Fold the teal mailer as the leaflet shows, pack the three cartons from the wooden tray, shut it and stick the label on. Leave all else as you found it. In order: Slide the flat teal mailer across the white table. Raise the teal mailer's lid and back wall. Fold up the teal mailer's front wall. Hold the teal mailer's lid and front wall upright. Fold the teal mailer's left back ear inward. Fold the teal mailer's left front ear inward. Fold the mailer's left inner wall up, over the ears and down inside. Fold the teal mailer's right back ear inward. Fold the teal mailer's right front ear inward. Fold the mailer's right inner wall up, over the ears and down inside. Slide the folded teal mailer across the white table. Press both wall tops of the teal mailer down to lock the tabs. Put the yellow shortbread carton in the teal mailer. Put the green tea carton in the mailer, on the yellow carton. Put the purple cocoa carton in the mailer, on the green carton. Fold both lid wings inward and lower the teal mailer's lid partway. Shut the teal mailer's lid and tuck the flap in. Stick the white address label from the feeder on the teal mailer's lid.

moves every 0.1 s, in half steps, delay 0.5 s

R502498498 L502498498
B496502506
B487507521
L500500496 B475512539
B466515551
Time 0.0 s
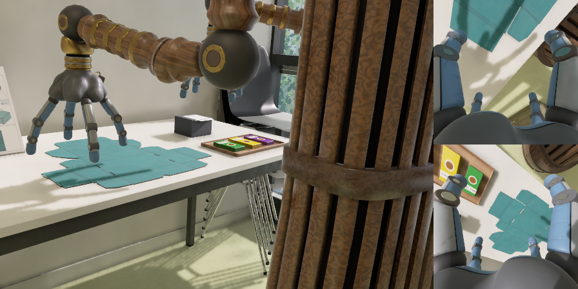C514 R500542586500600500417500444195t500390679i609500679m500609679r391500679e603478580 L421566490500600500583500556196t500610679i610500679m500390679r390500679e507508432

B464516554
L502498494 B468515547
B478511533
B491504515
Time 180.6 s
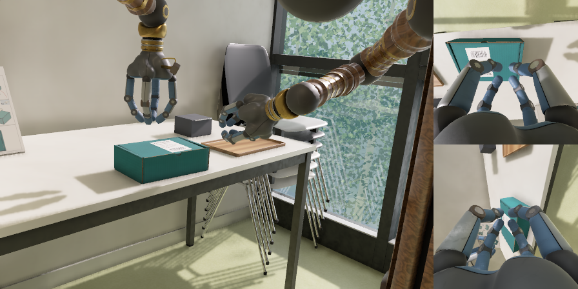C514 R514562545441544567467564430020t500480679i520500679m500520679r481500679e621513576 L455552526500600501494501400028t500524679i524500679m500476679r476500679e431455425

hold
hold
L502498498
hold
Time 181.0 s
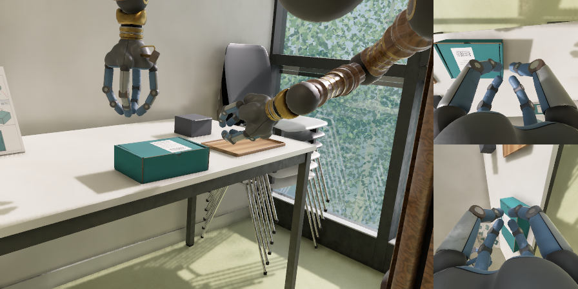C514 R514562545441544568467564430020t500480679i520500679m500520679r481500679e621513576 L446547516500600501494501400028t500524679i524500679m500476679r476500679e428452415

L504498498
hold
hold
hold
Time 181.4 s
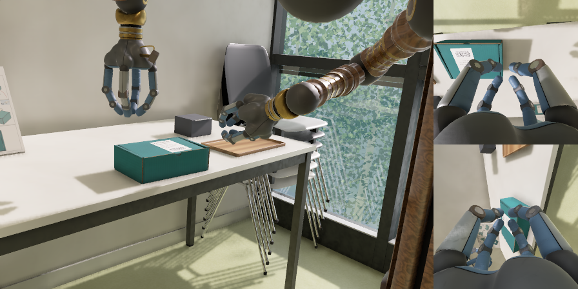C514 R514562545441544567467564430020t500480679i520500679m500520679r481500679e621513576 L446547516500600500494500400028t500524679i524500679m500476679r476500679e428452416

hold
hold
hold
hold
hold
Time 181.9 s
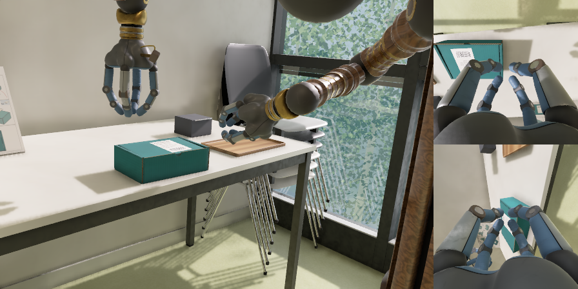C514 R514562545441544567467564430020t500480679i520500679m500520679r481500679e621513576 L446547516500600500494500400028t500524679i524500679m500476679r476500679e428452416

hold
hold
hold
hold
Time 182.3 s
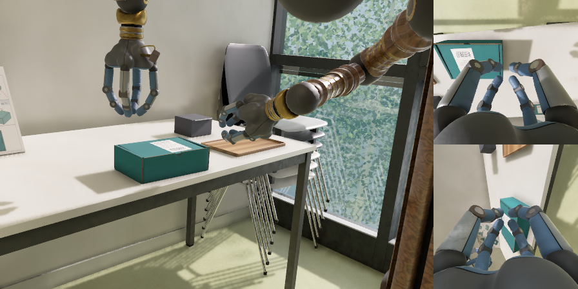C514 R514562545441544567467564430020t500480679i520500679m500520679r481500679e621513576 L446547516500600500494500400028t500524679i524500679m500476679r476500679e428452416

hold
hold
hold
hold
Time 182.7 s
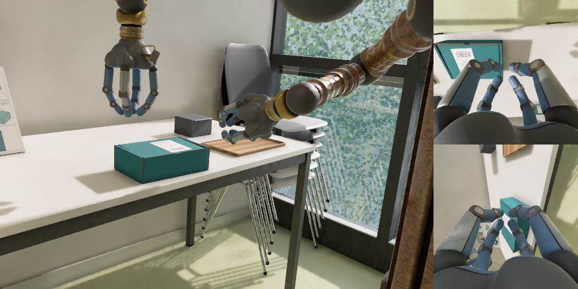C514 R514562545441544567467564430020t500480679i520500679m500520679r481500679e621513576 L446547516500600500494500400028t500524679i524500679m500476679r476500679e428452416

done
